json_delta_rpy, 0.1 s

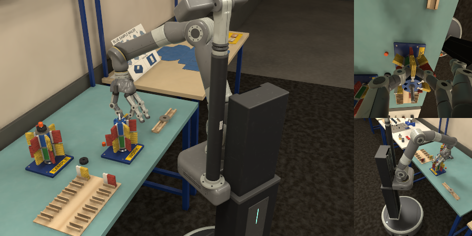R 472 233 176, -20 11 -97, -82 -57 10, 9, tips 0 -17 175, 30 99 175, 0 15 178, -30 101 174. Base. Camera -800 831 986, 70 -49 -51, -58 -82 -1

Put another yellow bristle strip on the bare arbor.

{"arm": {"position": {"x": 0.3, "y": -1.3, "z": 7.7}, "grip": 0.12, "thumb": {"thumb_x": 0.0, "thumb_y": -2.7, "thumb_z": 0.0}, "index": {"index_x": 0.0, "index_y": 12.2, "index_z": -8.1}, "middle": {"middle_x": 0.0, "middle_y": 3.5, "middle_z": 0.0}, "ring": {"ring_x": 0.0, "ring_y": 11.5, "ring_z": -8.0}}}
